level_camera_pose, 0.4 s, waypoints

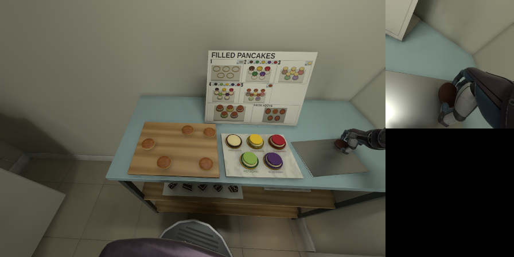R 597 492 312, 0 100 0, 50 0 87, 28, tips 13 12 91, 13 68 91, 5 38 53, -8 36 47, -18 35 43. Base. Camera 507, 0 77 63, 100 0 0
R649623328500600500550500587028t500500500i500500500m500500500r500500500l500500500 B500500500

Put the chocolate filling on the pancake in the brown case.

R649622328500600500550500587013t500507498i501492498l500499501
